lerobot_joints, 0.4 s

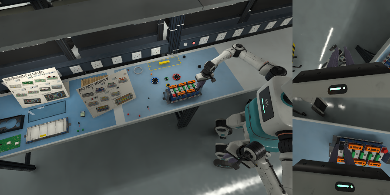R joints 80 49 -79 100 -96 95 -67, 473 -241 891, 0 0 -100, 88 47 0, 20. L joints 105 75 -73 119 110 -115 111, 334 341 1064, 0 0 -100, 88 -48 0, 22. Torso joints 336. Base. Camera 732 549 2004, 13 -47 -87, -98 -21 -3
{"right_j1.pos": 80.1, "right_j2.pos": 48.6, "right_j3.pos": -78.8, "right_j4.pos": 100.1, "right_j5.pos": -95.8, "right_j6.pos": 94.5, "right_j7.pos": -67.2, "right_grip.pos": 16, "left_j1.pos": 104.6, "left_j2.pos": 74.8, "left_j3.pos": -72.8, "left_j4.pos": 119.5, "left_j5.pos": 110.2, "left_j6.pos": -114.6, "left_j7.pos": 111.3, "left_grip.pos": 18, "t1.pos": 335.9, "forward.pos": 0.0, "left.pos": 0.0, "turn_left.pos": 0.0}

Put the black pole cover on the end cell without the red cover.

{"right_j1.pos": 79.8, "right_j2.pos": 48.4, "right_j3.pos": -78.9, "right_j4.pos": 99.9, "right_j5.pos": -96.3, "right_j6.pos": 93.9, "right_j7.pos": -67.2, "right_grip.pos": 8, "left_j1.pos": 104.5, "left_j2.pos": 74.9, "left_j3.pos": -72.9, "left_j4.pos": 119.4, "left_j5.pos": 110.2, "left_j6.pos": -114.6, "left_j7.pos": 111.3, "left_grip.pos": 18, "t1.pos": 335.9, "forward.pos": 0.1, "left.pos": 0.1, "turn_left.pos": 0.0}
